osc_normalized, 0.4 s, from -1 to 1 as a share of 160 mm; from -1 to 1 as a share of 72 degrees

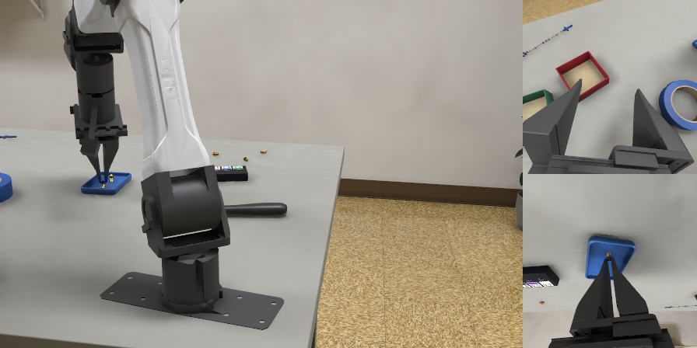R 345 -4 845, 26 18 -95, -58 81 0, 6. L 291 339 940, 77 -27 -57, -42 -90 -14, 75. Camera -505 -576 1167, 90 31 -30, 33 -94 1

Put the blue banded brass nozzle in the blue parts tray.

[0.010, 0.007, -0.021, 0.004, -0.005, -0.003, 0.52, 0.000, 0.000, 0.000, 0.000, 0.000, 0.000, -1.00]
